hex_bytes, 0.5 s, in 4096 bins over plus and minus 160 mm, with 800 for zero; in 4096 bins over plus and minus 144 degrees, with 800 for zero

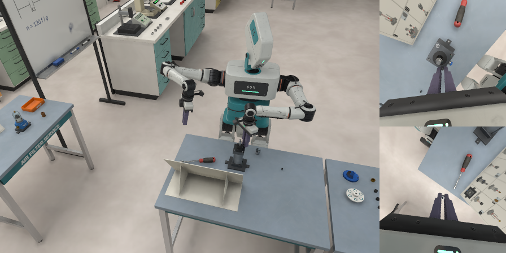R -60 1088 1300, -13 99 -3, 21 0 -98, 9. L 303 1186 1198, 0 100 -1, -44 0 90, 10. Base. Camera 1348, -2 65 76, 100 3 0

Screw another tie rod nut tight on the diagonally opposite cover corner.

800800800800800800FF381B7AB8027FD7FEA72E3E800800800
